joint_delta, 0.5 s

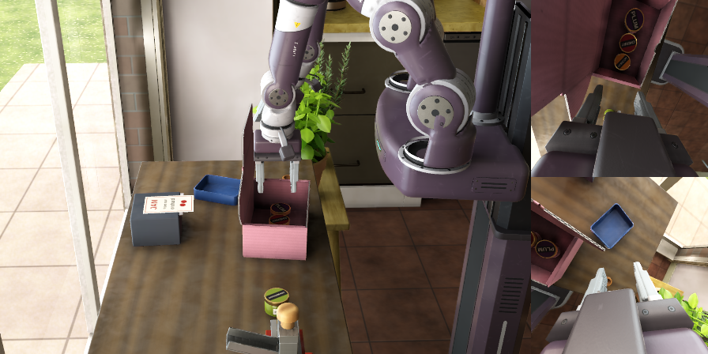R joints 12 15 39 119 -17 -18 -41, 408 -245 185, 43 0 -90, 65 -70 31, 50. L joints -18 31 10 125 26 12 -91, 357 70 185, 1 -10 -99, -99 -10 0, 58. Torso joints 788. Base. Camera 268 1317 871, 8 -88 -47, -100 -9 0

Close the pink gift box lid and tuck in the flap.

R634705361415004321807500 L628464466418506678341500 B500500500
